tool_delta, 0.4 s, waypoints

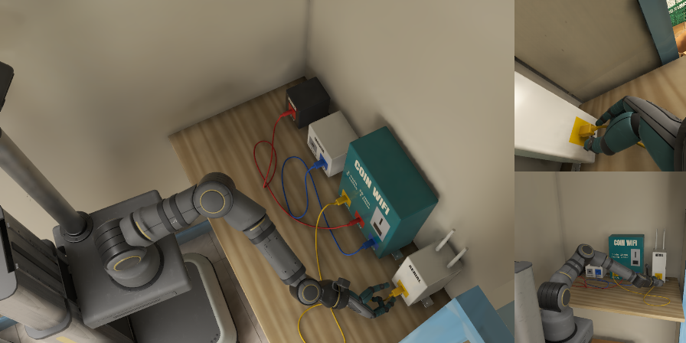R 272 1369 319, 85 16 50, 39 43 -81, 15, tips 12 20 106, 12 59 106, 5 37 61. Base. Camera 2254, -3 90 43, 100 4 0

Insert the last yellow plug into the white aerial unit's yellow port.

R506499478501500500531t501479498i500521499m500500502
